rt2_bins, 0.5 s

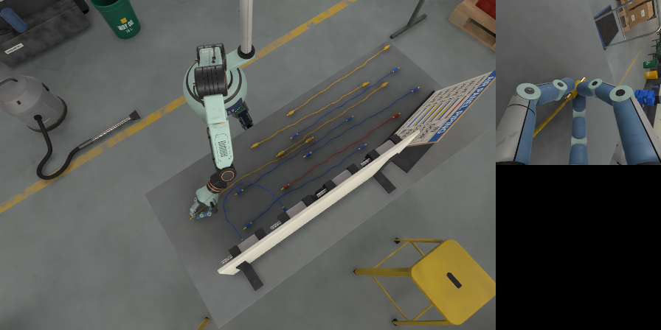R 454 -417 881, 14 -80 -58, -79 -44 41, 6, tips 0 -14 145, 5 3 142, -11 8 145. Base. Camera 844 -285 2083, -35 13 -93, 54 84 -8

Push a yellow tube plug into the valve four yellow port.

0 127 131 153 128 128 128 242 128 126 129 128 128 128 126 130 130 128 128 128
